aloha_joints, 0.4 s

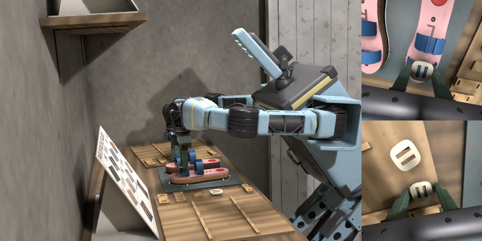R joints 119 46 -83 94 87 -93 44, 560 -265 28, 1 0 -100, -7 100 0, 56. L joints 131 14 -92 79 97 -91 64, 567 40 85, 0 0 -100, 0 100 0, 42. Torso joints 304. Base. Camera 793 1574 559, -14 -97 -19, -99 16 -6
[2.291, 0.248, -1.604, 1.375, 1.697, -1.594, 1.125, 0.38, 2.071, 0.810, -1.454, 1.649, 1.513, -1.624, 0.762, 0.51, 0.304, 0.000, 0.000, 0.000]

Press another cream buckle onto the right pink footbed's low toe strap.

[2.287, 0.247, -1.607, 1.373, 1.696, -1.593, 1.122, 0.31, 2.070, 0.812, -1.452, 1.655, 1.508, -1.619, 0.766, 0.31, 0.304, 0.000, 0.000, 0.000]
